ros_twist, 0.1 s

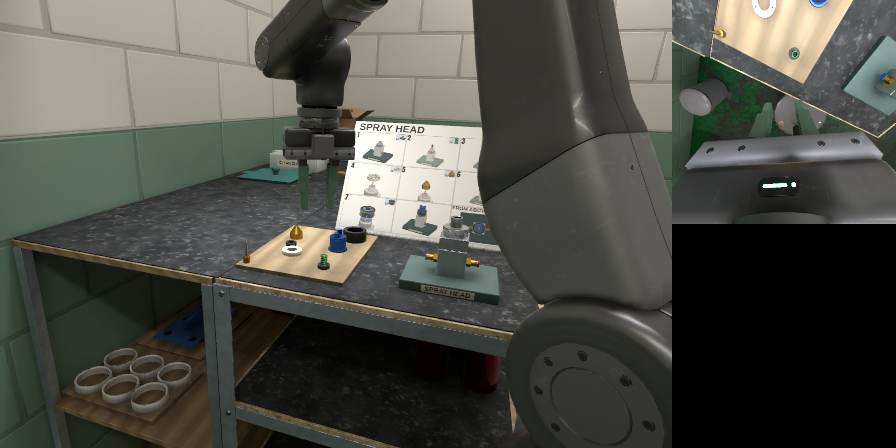R 534 153 1067, 0 1 -100, 6 -100 -1, 32. Base. Camera -134 236 1237, 94 -16 -30, -16 -99 3

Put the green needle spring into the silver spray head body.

twist: {linear: {x: 0.139, y: -0.059, z: -0.083}, angular: {x: 0.00, y: 0.00, z: 0.00}}
gripper: {position: 0.032}
cmd_vel: {linear: {x: 0.000, y: 0.000}, angular: {z: 0.00}}
